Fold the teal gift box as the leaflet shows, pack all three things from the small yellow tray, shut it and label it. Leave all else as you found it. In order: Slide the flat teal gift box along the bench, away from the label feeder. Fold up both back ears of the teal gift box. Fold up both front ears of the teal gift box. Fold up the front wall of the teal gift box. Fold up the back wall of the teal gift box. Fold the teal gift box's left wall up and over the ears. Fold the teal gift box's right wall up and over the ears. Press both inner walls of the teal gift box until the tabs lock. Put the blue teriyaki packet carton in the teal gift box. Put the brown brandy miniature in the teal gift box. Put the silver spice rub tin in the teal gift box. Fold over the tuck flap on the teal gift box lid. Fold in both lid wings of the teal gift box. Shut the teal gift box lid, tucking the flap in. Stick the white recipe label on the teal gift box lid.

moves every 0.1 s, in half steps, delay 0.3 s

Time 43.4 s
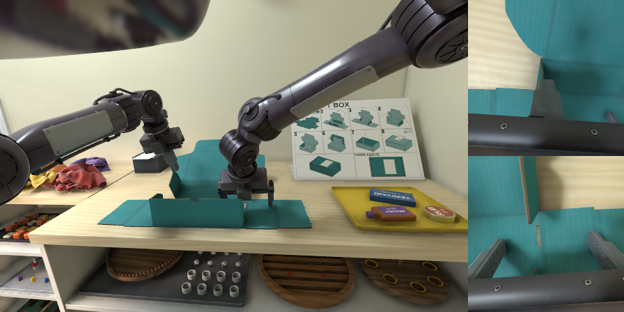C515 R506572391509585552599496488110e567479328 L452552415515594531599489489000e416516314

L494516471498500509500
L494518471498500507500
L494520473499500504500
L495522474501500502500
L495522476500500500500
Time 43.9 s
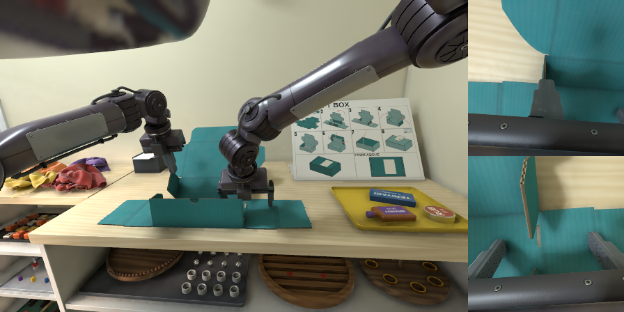C515 R506572391509585552599496488110e567479328 L451552410506594533599497488000e409517312

L498520484
hold
hold
hold
L497520488500500500500
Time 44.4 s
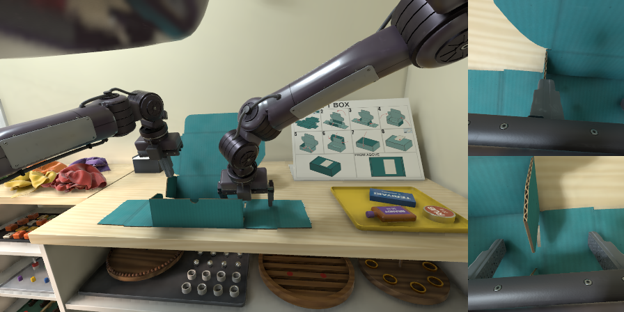C515 R506572391510585552599496488110e567479328 L450553405506594535599498488000e405517308

L494524479504500501500
L493528477506500500500
L494528479506500500500
L495530481504500501500
L495530483504500499500
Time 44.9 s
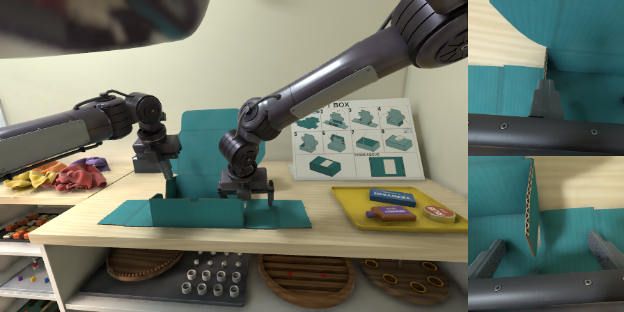C515 R506572391510585552599496488110e567479328 L450554401506592538599498488000e401517305

L496528485506500498500
L497526488506498500500
L496522495
hold
L497516503498500501500
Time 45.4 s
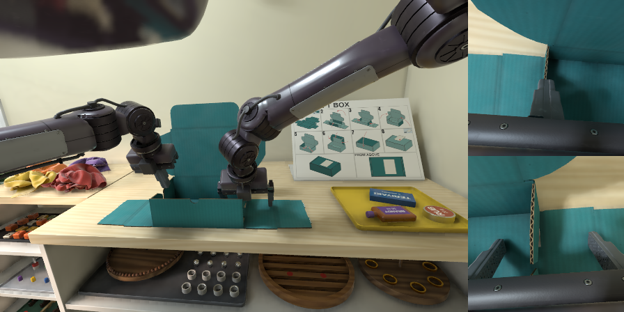C515 R506572391510585552599496488110e567479328 L449558396507590544599498488000e391516301

hold
hold
hold
R501514502508500498460
R490506509514500504460
R490504509512500505460
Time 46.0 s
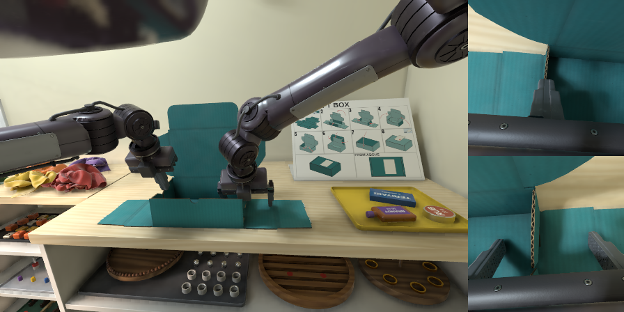C515 R506572391510585552599496488110e567479328 L449558395507589544599498488000e390516300

hold
R497506503504500499460 L497514503
R496508501501500498460
R496508501501500498460
R499508502503502497460
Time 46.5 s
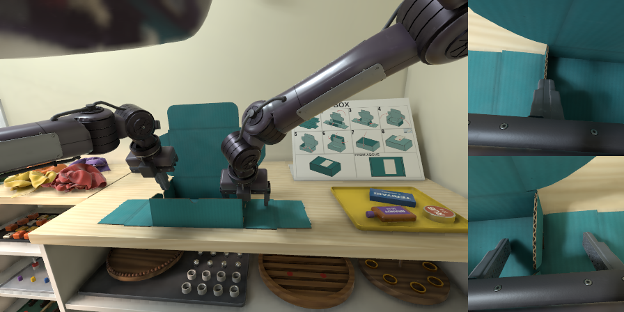C515 R505571392506583556599501488089e568478327 L449558395507589544599498488000e390516300

R499508502503502497460
R498508501501502498469
hold
hold
R500510500504500499500 L495498504
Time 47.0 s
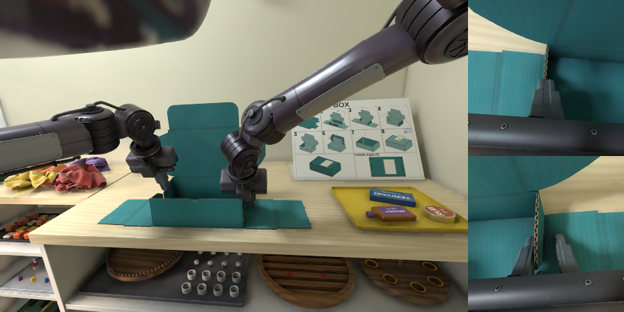C515 R505571392506583556599501489017e568478328 L449558395507589544599498488000e390516300

L492486502
L485474504502500499500
L473474501504500501500
L443482506509500502500
L415490510513500501500
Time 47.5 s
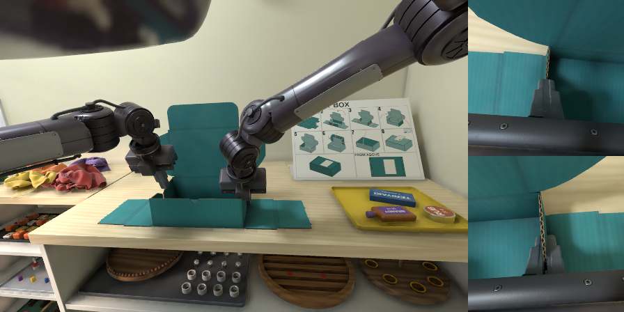C515 R505571392506583556599500488002e568478328 L448556396507590544599498488000e391516299

L405498510512500499500e481492449
L407506510510500499500e492494457
L408514512506500500500e505498465
L410522511504500501500e512500476
L412528511
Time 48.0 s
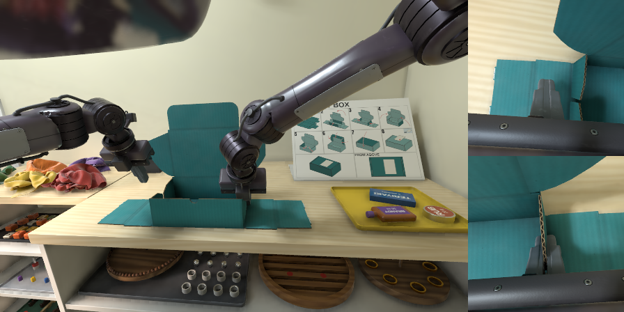C515 R505571392506583556599500488002e568478328 L429553398507585552599499488000e387514288

L417530509
L451518504
L484504501
hold
L502500499
